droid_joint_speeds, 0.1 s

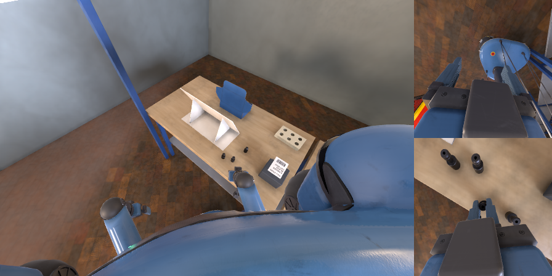R joints 4 -34 126 -8 -64 16, 328 -260 43, 46 -15 -88, -32 -95 0, 17. L joints 19 -25 126 0 -102 -19, 269 282 49, 0 0 -100, 0 -100 0, 94. Torso joints 725. Base. Head -17 56. Camera 98 -21 839, 53 -16 -83, -29 -96 0

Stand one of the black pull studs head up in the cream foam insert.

[-0.01, -0.02, 0.26, 0.01, -0.24, -0.03, 1.00, 0.01, 0.00, 0.00, 0.00, 0.00, -0.01, 0.00, 0.000, 0.000, 0.000, 0.00, 0.00, 0.00]
